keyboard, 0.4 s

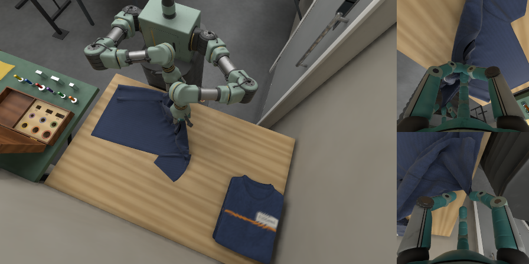R -85 858 552, 16 99 -6, 59 -4 81, 30, tips 0 -23 147, 20 11 147, -20 12 146. L -58 846 363, -8 100 -1, -51 -5 -86, 0, tips 0 6 142, 7 -1 143, -8 -1 143. Base. Camera 1822, 4 94 33, 100 -4 0

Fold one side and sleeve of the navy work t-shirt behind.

L> d10 r5 w1 z19
